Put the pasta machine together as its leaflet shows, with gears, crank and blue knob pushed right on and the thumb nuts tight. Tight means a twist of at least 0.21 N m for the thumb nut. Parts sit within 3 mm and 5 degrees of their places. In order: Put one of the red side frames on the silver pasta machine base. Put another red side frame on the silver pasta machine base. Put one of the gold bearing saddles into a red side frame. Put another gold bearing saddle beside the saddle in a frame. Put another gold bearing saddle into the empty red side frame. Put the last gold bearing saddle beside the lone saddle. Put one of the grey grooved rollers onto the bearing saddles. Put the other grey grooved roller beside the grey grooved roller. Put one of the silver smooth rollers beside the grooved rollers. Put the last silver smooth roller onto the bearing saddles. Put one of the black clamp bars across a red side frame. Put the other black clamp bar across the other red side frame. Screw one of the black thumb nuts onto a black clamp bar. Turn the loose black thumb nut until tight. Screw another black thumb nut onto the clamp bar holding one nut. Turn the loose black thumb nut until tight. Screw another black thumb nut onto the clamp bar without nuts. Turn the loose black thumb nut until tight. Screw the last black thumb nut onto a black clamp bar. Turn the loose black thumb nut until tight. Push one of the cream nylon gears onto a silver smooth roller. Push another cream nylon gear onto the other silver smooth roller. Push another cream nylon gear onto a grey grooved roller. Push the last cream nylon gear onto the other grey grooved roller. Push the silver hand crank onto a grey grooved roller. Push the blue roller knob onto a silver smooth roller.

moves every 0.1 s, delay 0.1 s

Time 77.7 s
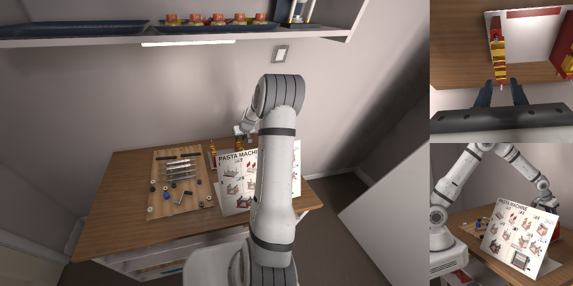C542 R535653426492592538403501477033e534540331

R455488481497483496500
R448497478496480496500
R446502477495477495500
R446506476495474494500
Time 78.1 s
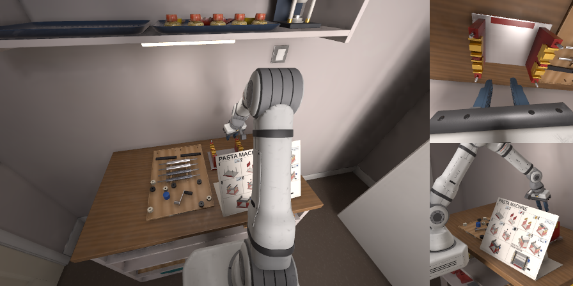C542 R516647418488594531412505453033e525536325

R447508476495472494500
R448510476495472494500
R448512476495471493500
R448514476495470493500
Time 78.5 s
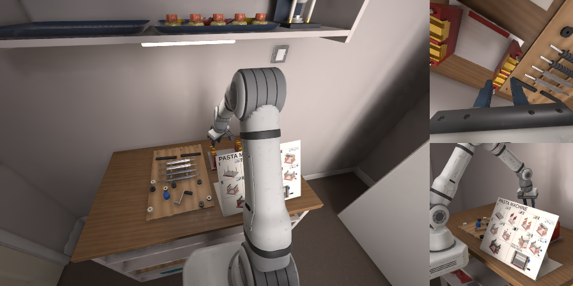C542 R497650409487597521433507426033e519536324

R449515477495470493500
R450516477495471494500
R450518477495472494500
R451519478496474494500
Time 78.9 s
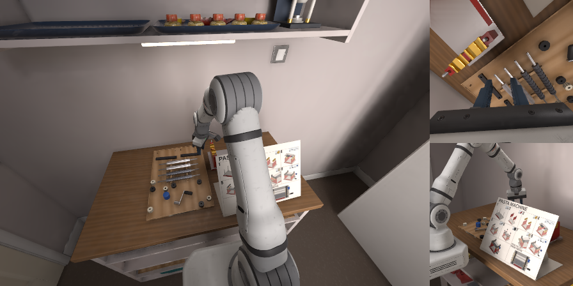C542 R476656400491599510470507405033e507540326

R452521478497475495500
R454524479497477495500
R457528481497480496500
R466529485498485497500
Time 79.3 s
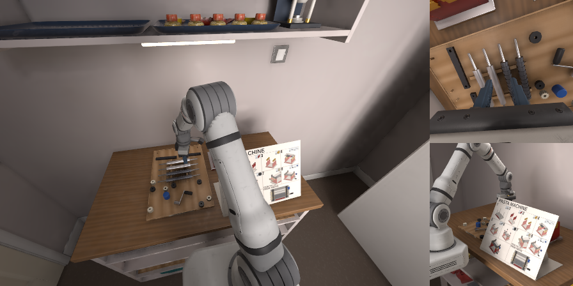C542 R454666390498600502509502400033e491548329

R480527491498490498500
R491519496499494499500
hold
hold
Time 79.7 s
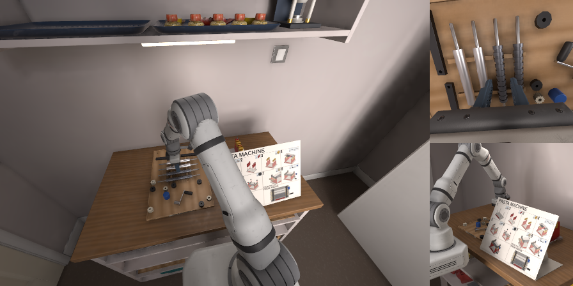C542 R447675386501600499522499402033e486553331

hold
hold
R500510500
R500520500500501500500
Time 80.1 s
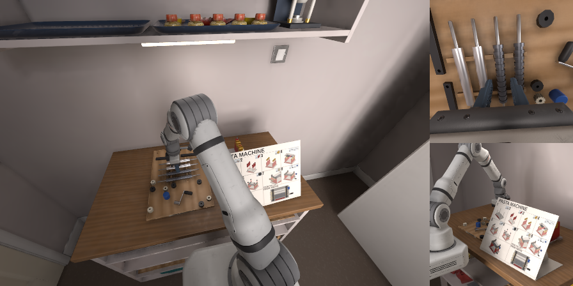C542 R447676386500600499522499403033e486554331

R501524500
R500519501
R501510500
hold
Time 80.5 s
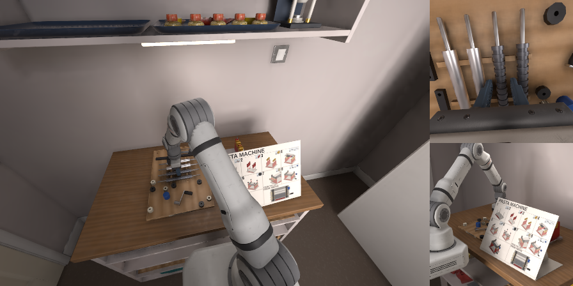C542 R447684386500600499522499402033e484558334

R500500500
hold
R500500500500500500467
hold
hold
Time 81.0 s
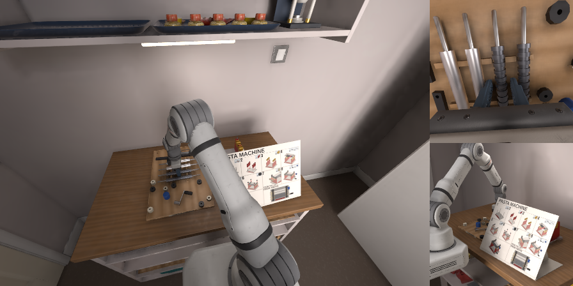C542 R447685387500600499522499402033e484559334

hold
hold
hold
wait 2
R500486499
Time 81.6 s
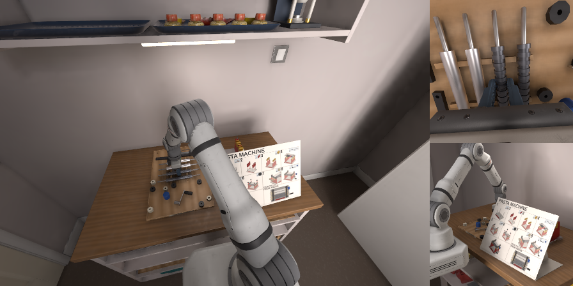C542 R447685387500600499522499402021e484559334

R502471500
R507455501
R514449503
R520448506
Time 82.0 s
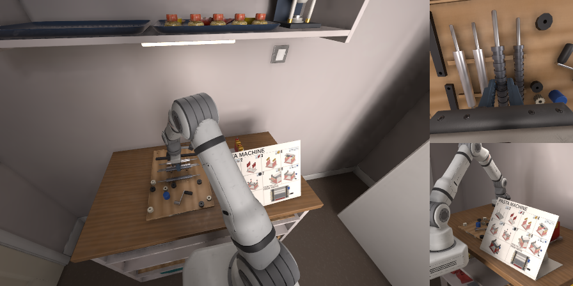C542 R449672387500600500521500402021e487553331

R526450508
R532455509
R537459510
R542466512500501500500
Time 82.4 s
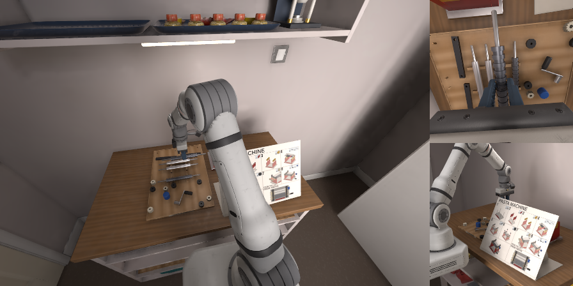C542 R460653390500600500522500402021e496542324

R546471513
R549478514
R551483515
R552490515
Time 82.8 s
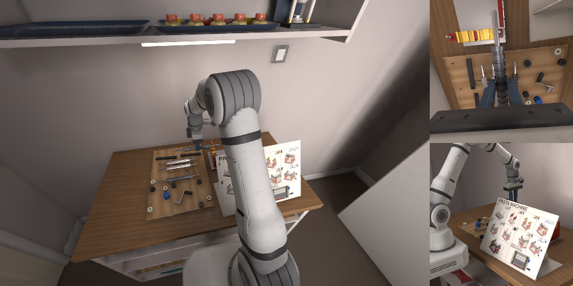C542 R478642396500600499521500402021e507537321

R553496515
R553503515
R553507516501501499500
R551513515
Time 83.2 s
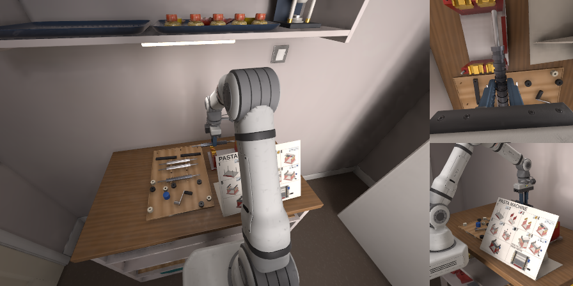C542 R500642402500600499521499402021e516536323

R548519514
R536525510
R522529507
R509528502
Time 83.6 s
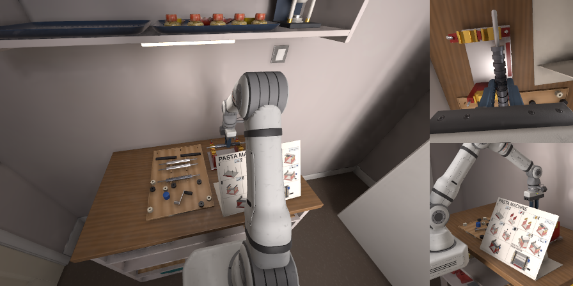C542 R517650407500600500520500402021e523539329

R502524500
R500513500500500500500
R500505499
hold
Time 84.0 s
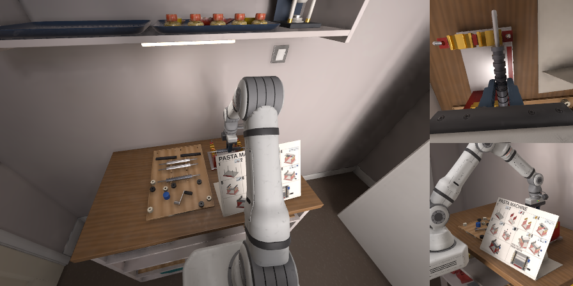C542 R519659407500600500520500402021e524543334

hold
hold
R499501500
R499503500
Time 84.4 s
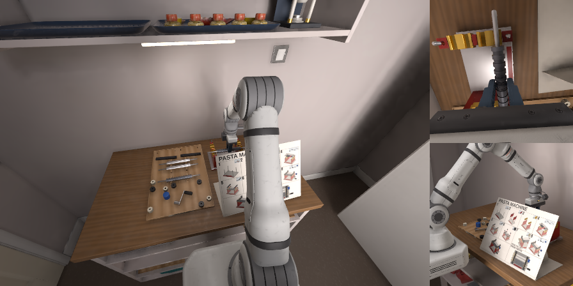C542 R519659407500600500520500402021e524543334

R499504500
R499504500
R500504500
R500504500
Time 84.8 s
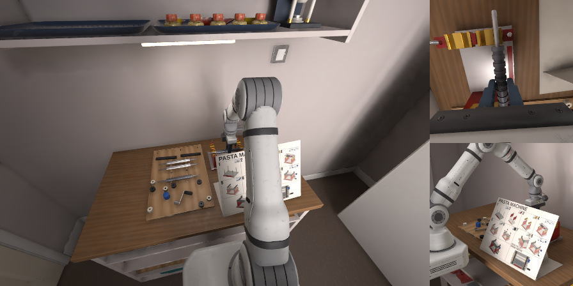C542 R518661408500600500520500402021e524544335

R500504500
R500504499
R500504499
R500503500
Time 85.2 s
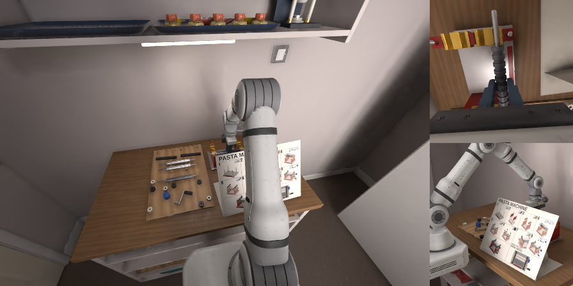C542 R518663407500600500520500402021e524545336

R500502500
hold
hold
R500500499500500500510
R500500499500500500504
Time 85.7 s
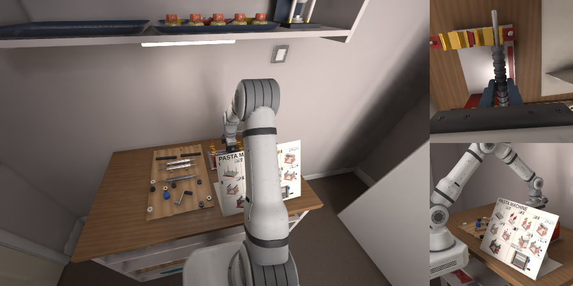C542 R518664408500600500520500402021e524545336

R500494499
R500482500
R499471499
R496466498
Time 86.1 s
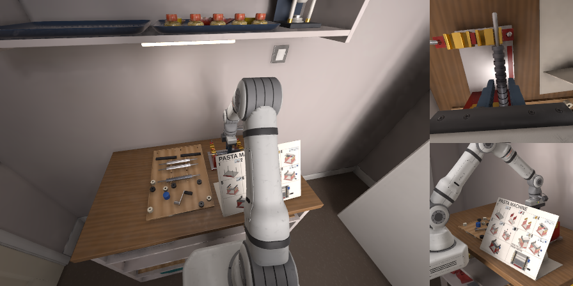C542 R518659407500600500520500402025e524544335

R486470494500500500507
R473479488
R461490482
R454499479
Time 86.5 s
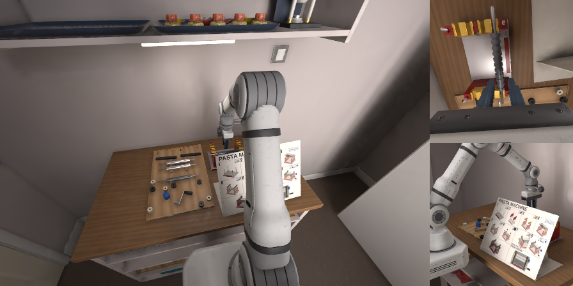C542 R511649404500600500520500402030e522539328

R451507478499499500500
R450512478
R451515479
R452517478
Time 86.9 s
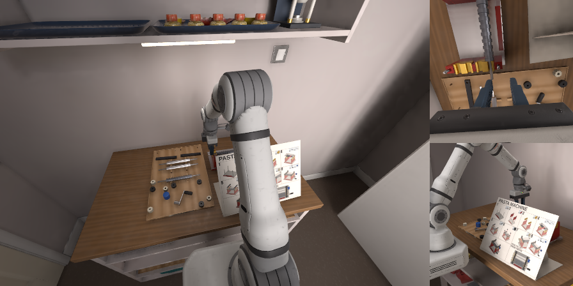C542 R491652395501600499521499402032e514537325

R452519479
R453520478
R453522479500499501500
R454522479
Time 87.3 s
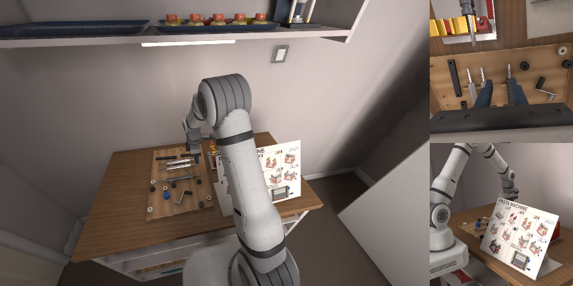C542 R472660386501600499521499402032e503539324

R455524480
R456525481
R464525484
R476524489
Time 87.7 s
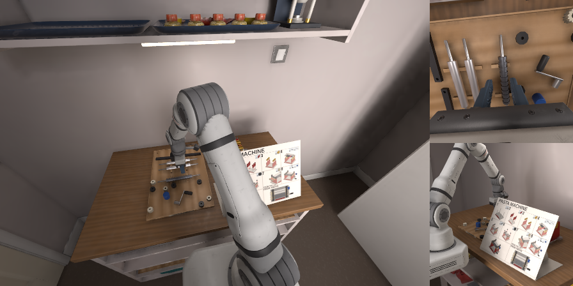C542 R454670378500600499521499402032e492544324

R488517494
R495508498
hold
hold
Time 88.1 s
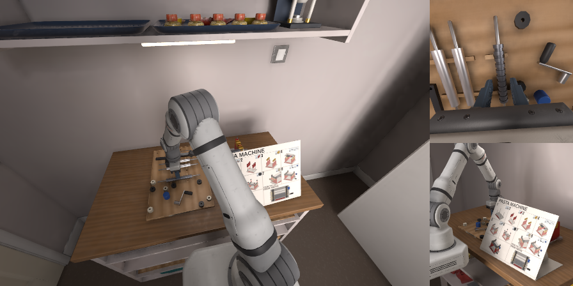C542 R449676376500600499521499402032e487549326

R501500500
hold
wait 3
R501510500
R501520500
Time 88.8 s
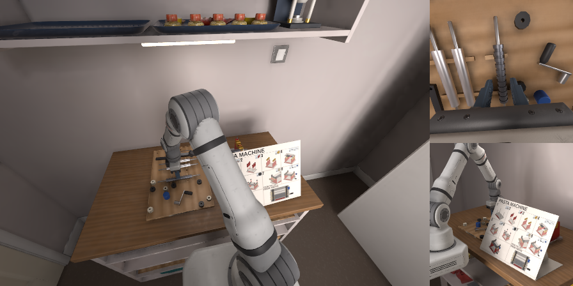C542 R449677376500600500521500402032e486549326

R500524500
R499518500
R500510500501499500500
hold
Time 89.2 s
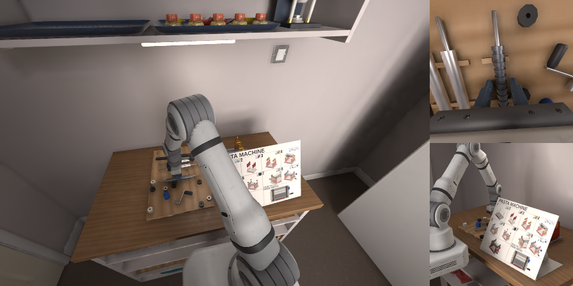C542 R449684376500600499522499402032e484553329

hold
hold
R500500500500500500468
hold
hold
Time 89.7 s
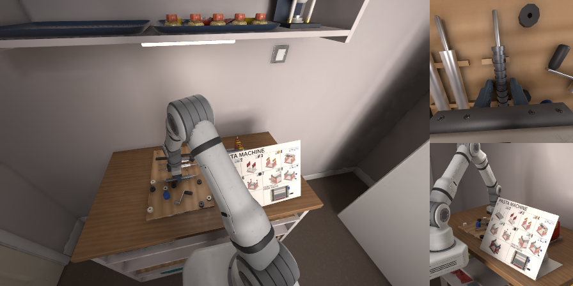C542 R449685376500600500522500403030e484553329

hold
hold
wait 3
R501486500499500499500
R503471501498500499500
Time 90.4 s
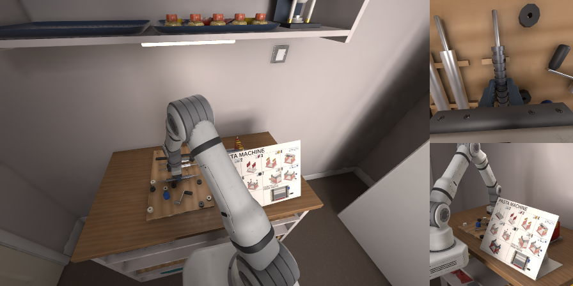C542 R449685376500600500522500403021e484554329

R509456504497500498500
R517451507495500496500
R525452513493500495500
R531457516492500495500
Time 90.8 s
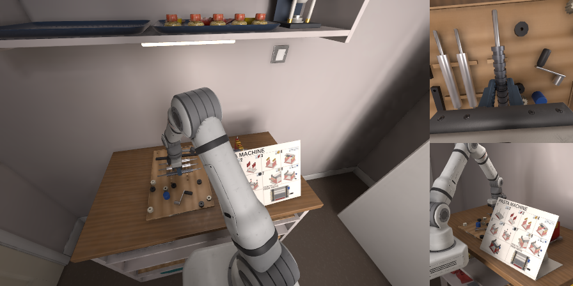C542 R453670378503600496522495403021e489547326

R537462519491500495500
R541467521490500495500
R543472523489500495500
R545477524488501496500
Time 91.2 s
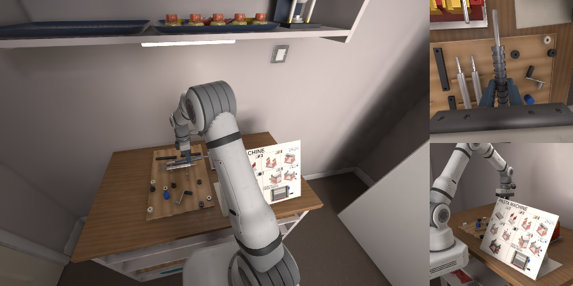C542 R467654385510598483522482404021e497544327

R546481524487501497500
R547484524487501497500
R547488525488501498500
R547492525488501499500
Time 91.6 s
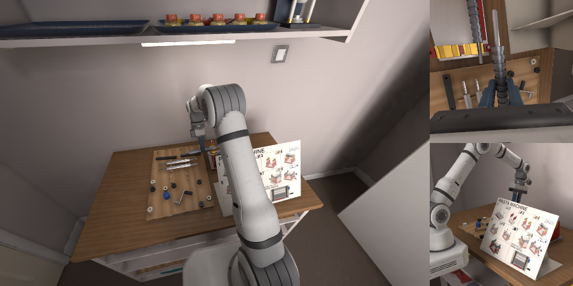C542 R487645396514592464519462410021e507552339

R547496526489501500500
R547500526489501500500
R545506525491502500500
R542513523492502501500
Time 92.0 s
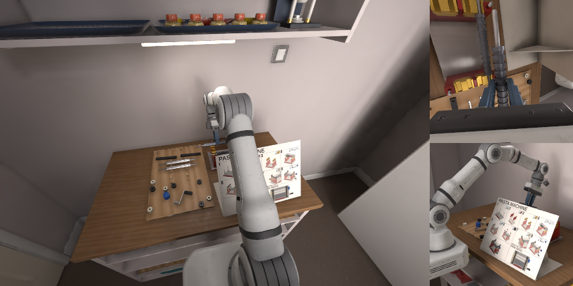C542 R506644407513585450517448416021e516565352

R530521516494501501500
R516528509
R505528503
R501524500500500500500
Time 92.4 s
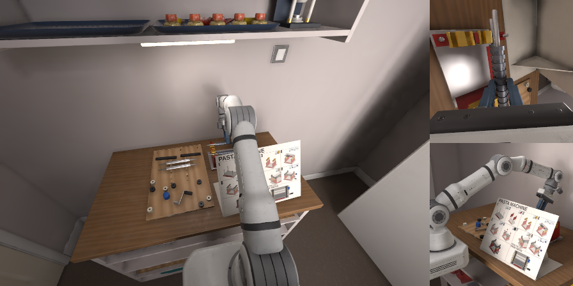C542 R517654413512582444517442420021e520577358

R500514500
hold
hold
R500498499
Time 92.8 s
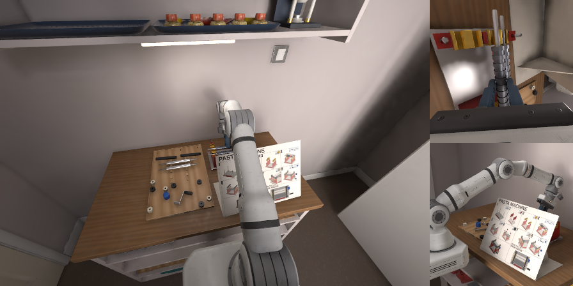C542 R517659413511582444517442420021e520579359

hold
R500501499
R500503499
R500504499
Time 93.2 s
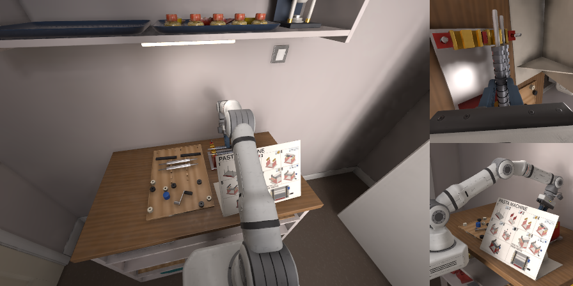C542 R517659413511582444517443420021e520579359

R500504499
R500504499
R500504500
R500504500
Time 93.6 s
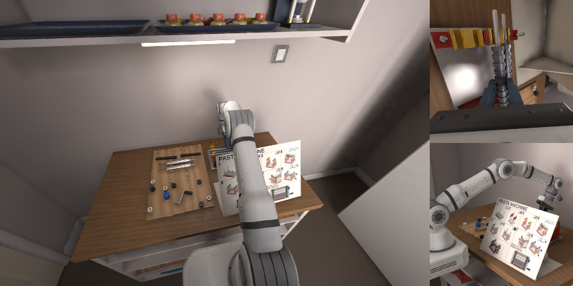C542 R517661413511582444517443420021e520579360

R500504500
R500504499
R500503500
R500502500
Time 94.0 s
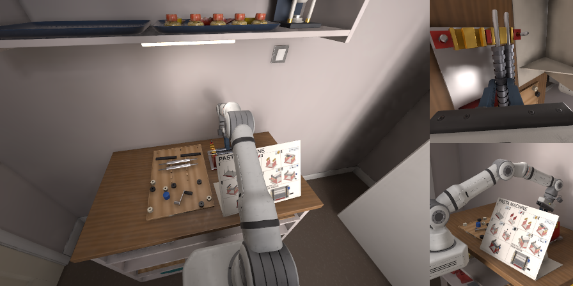C542 R517663413511582444517443420021e520581360

hold
hold
R501499499500500499510
R501499499500500499504
R500498500
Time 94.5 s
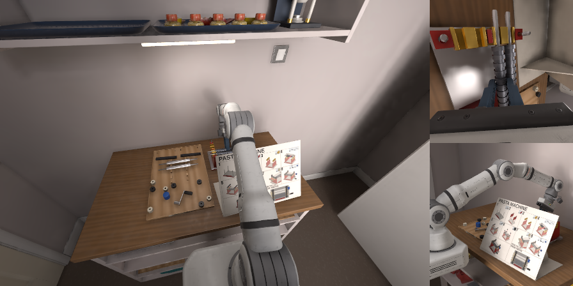C542 R517664413512582444517442420021e520581360

R499490503
R498479506
R498467505
R497461502501499500507
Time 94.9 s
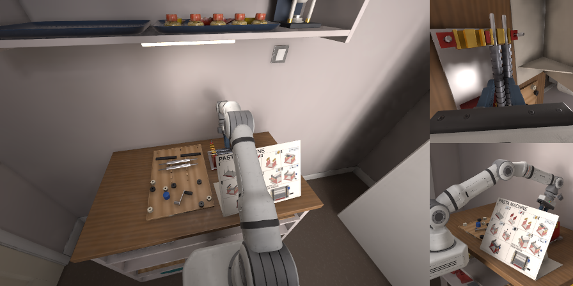C542 R517658415512582444516442420025e519581360

R487465498503499500500
R475475496505499500500
R459489495508499499500
R450500494510498499500
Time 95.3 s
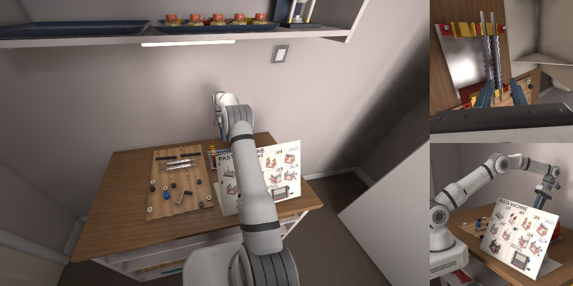C542 R510646414513585448517447417032e517573356

R445509493512498500500
R445515494514499501500
R445519495515499502500
R445521495515499503500
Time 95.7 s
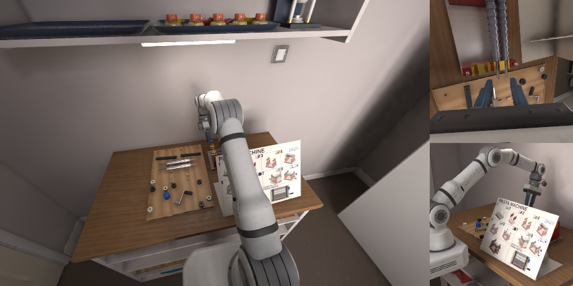C542 R488650412514592464519462409032e506565350

R446522495514499504500
R447524495514500504500
R447525495513500505500
R447525495512500506500
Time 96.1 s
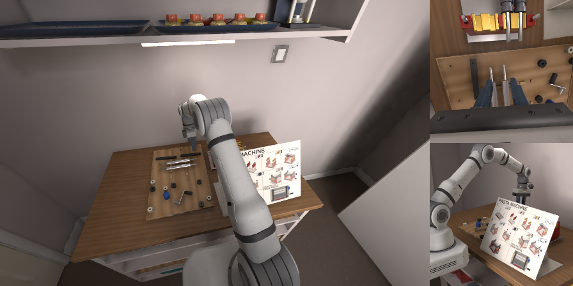C542 R466660409510598483521482404032e496562344

R449527494511500506500
R453528494509500505500
R465527496506500504500
R478523498504500503500
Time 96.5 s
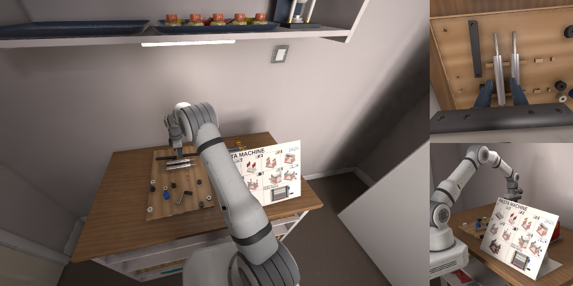C542 R445672407502600498522497403032e485565341

R491513500
R497505499
hold
hold
R501509500500500501500
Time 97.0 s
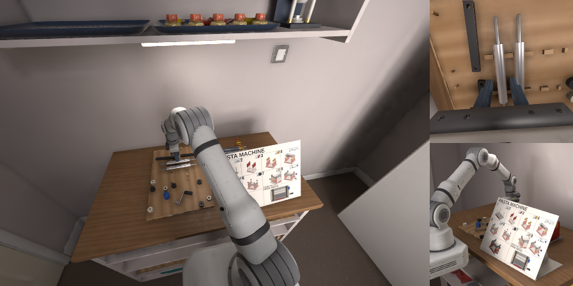C542 R442676407501600500522499402032e483567341

R501518500
R501523500
R500519500
R500511500
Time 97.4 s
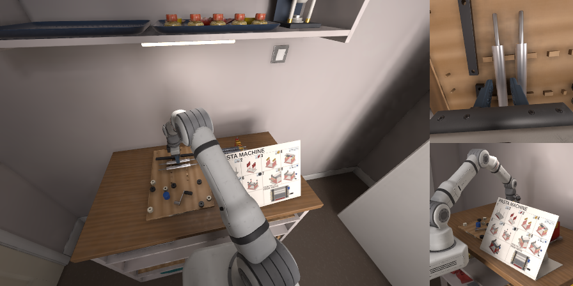C542 R442682407500600500522500402032e483570342

hold
R500500500
R500500499500500500468
hold
